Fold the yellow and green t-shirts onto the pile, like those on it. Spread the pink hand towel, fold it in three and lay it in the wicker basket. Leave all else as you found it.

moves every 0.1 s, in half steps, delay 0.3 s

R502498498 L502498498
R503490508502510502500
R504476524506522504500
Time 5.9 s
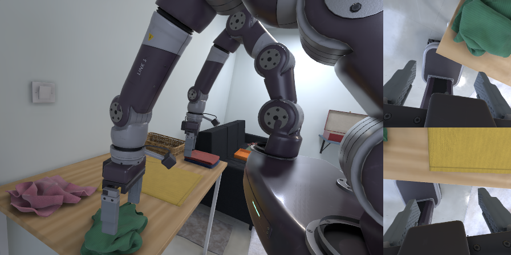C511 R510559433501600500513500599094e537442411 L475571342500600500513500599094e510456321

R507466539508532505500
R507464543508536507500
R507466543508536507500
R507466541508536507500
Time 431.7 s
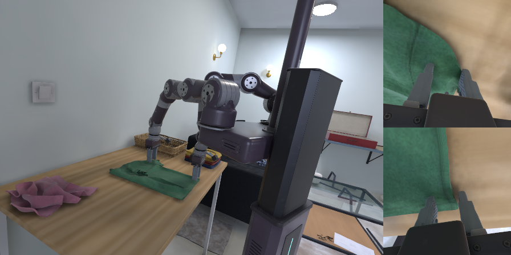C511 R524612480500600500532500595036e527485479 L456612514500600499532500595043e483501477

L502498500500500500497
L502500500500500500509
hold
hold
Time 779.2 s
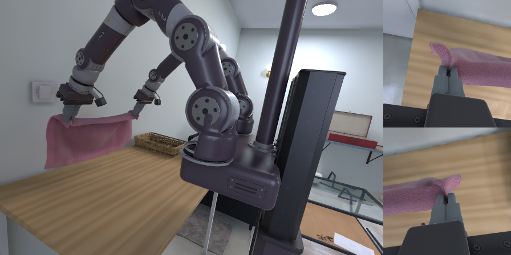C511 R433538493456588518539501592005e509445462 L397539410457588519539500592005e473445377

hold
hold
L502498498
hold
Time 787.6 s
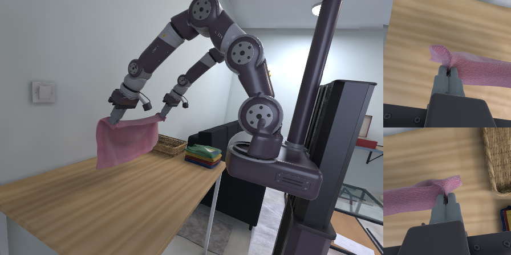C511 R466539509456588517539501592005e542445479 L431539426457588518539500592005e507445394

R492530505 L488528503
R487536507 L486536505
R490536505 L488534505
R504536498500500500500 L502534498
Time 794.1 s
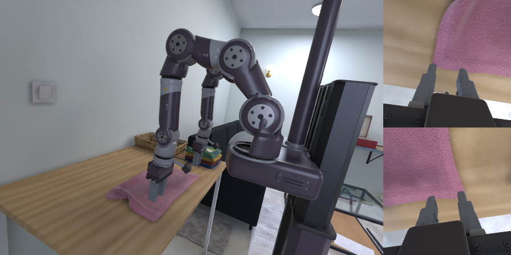C511 R522593489493600503539500592034e530466484 L485593400493600503539500592035e495466397

hold
hold
hold
hold
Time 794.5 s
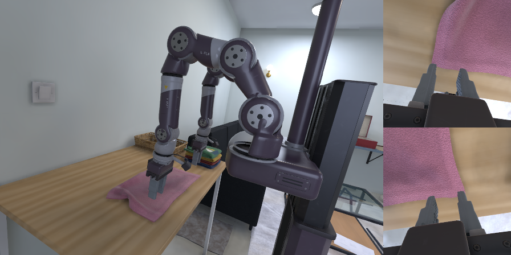C511 R522593488494600503539500592034e530466484 L484593400494600503539500592035e495466397

Re516504497
hold
R492498503500504502500 L501498510500506500500
R465496510498518502500 L499496540498518500500
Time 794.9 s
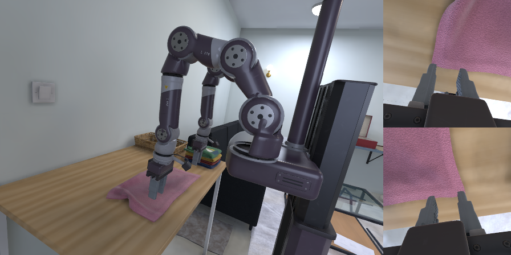C511 R522593488494600503539500592034e531466484 L485593400494600503539500592035e495466397

R441496518498530502500 L497496566498530498500
R430496521498534502500 L496496578498534498500e525504546
R430496521498534502500 L496496578498534498500
R432494521500534502500 L497494576498534500500
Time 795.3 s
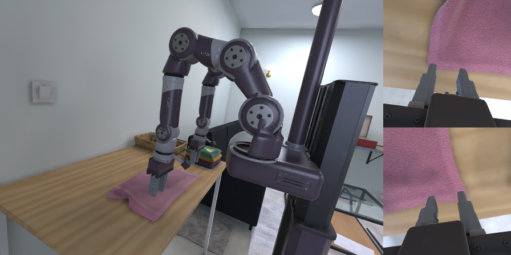C511 R515593490493600503549501587034e530467484 L484593408495600502549500587035e497466402

R430492521500534502500 L499494576498536500500
R432494519500534502500 L496494578498536498500
R430494521498534502500 L496496578500534498500
R430496521498534502500 L497496576500534498500
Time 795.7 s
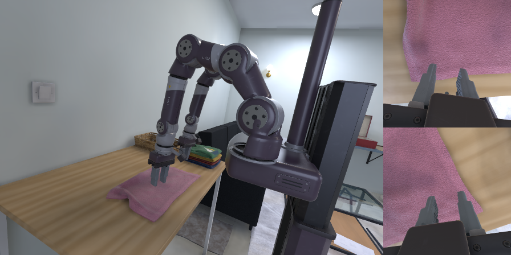C511 R501592495493600504569502572034e527469484 L482592424496600502569502572035e501467411

R430494519498534504500 L497494574500534498500
R430494519500534504500 L497494574498534498500
R430494519500534504500 L497494576498534498500
R432494521500534502500 L497496576500534498500
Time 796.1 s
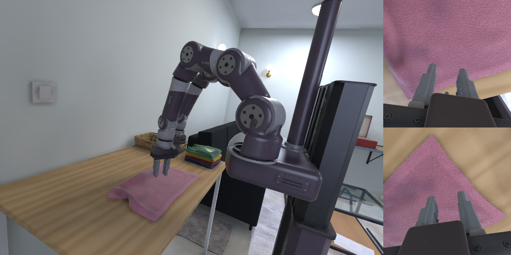C511 R486591500494600504585503553034e523474484 L481591440498600501585501553035e504470419

R443494518500528502500 L497496564500530498500
R469496508500516502500 L500496534
R492498501
L502498498
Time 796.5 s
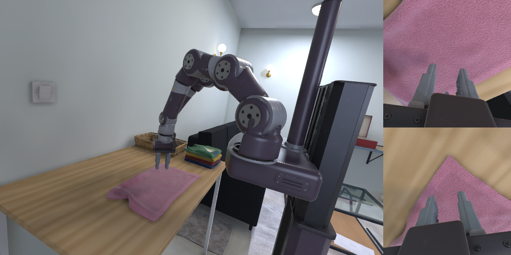C511 R472591504494600505595504532034e519481485 L480591455500600500595500531035e506474426

hold
B500499502
B500497508
B499494518
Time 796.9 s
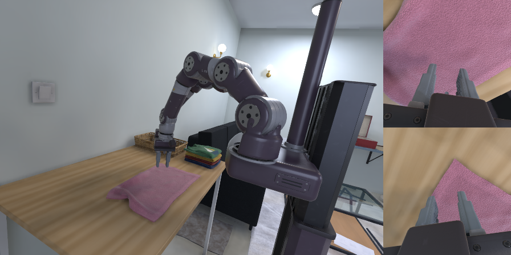C511 R471590504493600505596505529034e519481485 L480590456500600500596500530035e506475427

R502498498 B499491530
B499488541
B499484551
B499481559
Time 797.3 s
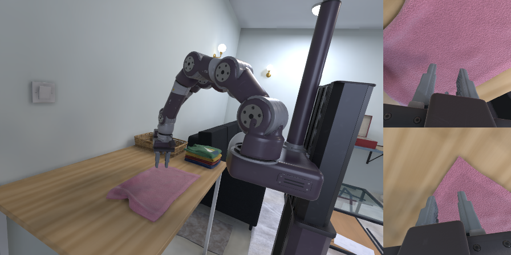C511 R467591501493600505594505534034e516481484 L479590453500600500594500534035e507475425

B499479567
B499478573
B499476578
B499475581
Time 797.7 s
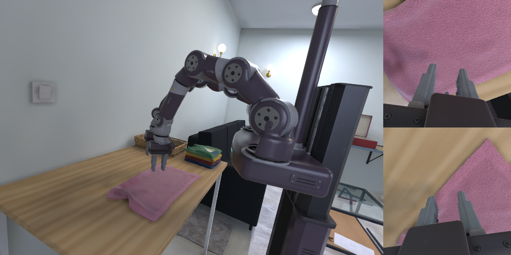C511 R457590487492600504587505549034e508481478 L477590442500600500587500549035e509475419

B499475582
B499475582
B498473582
B497473579
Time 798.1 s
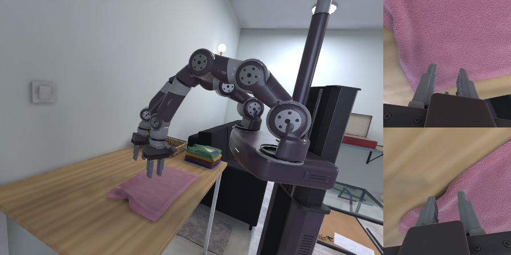C511 R447590465491600502574505567034e499481468 L476590425500600500573500568035e513475410

B496475575
B496478566
B498482556
B501486548
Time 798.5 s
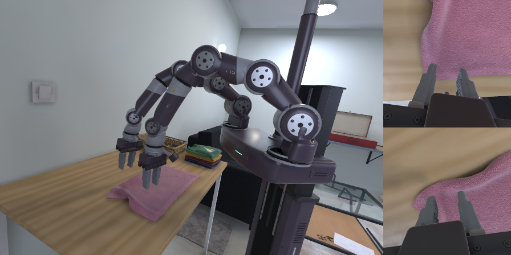C511 R444590443491600500556505582034e493478458 L481590411500600500556500583035e520473406

B503491539
B502494528
B501496517
hold
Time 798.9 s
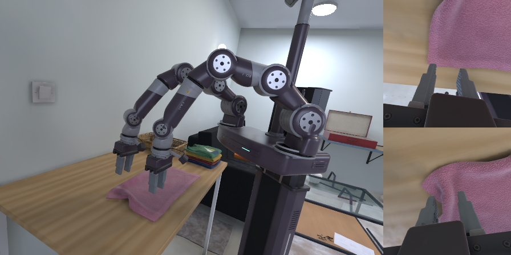C511 R442591426492600499544504590034e490482449 L483591400501600501543499590035e524475400

hold
hold
hold
hold
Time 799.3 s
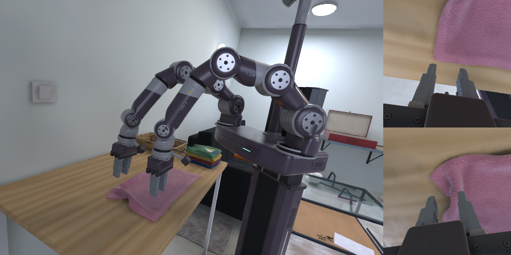C511 R444590424491600498541505591034e490481447 L486590400500600500541500591035e525474400

hold
hold
hold
hold
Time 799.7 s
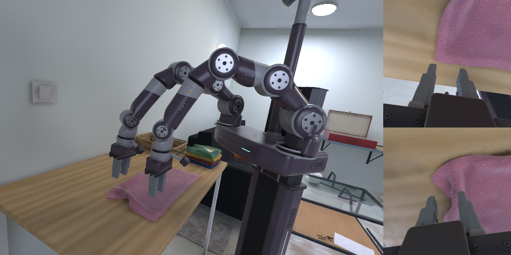C511 R443590424491600498541505591034e489481447 L485590399500600500541500591035e525475400

R491520481500486502500
R483542463498470504500
R477556452498462504500
R477556454498462506500
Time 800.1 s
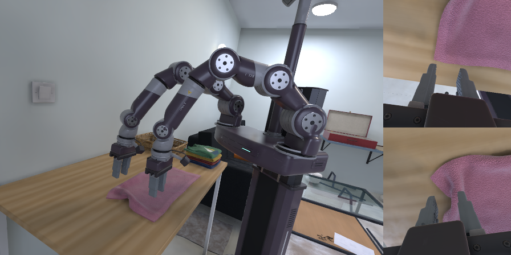C511 R442592423491600498538505592034e489483446 L485590399500600500541500591035e525475400

R484556473498466506500
R491552491499470508500
R496542500500482506500
R500530500
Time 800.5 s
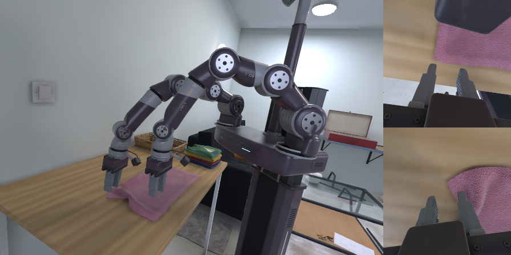C511 R438604415490599494513507599034e487498443 L485590399500600500541500591035e525475400

R500518500
R502512500
R502504500
hold
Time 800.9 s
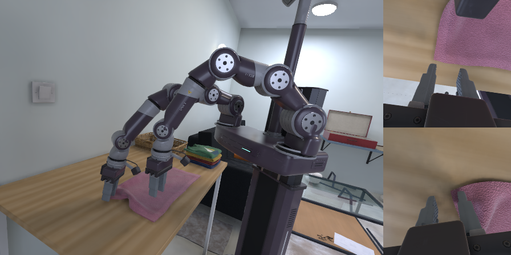C511 R437611415488599493505507600034e486504443 L485590399500600500541500591035e525475400

hold
R494502498498512500500
R486502497496522500500
R480502497496528498500
R480502495496530500500
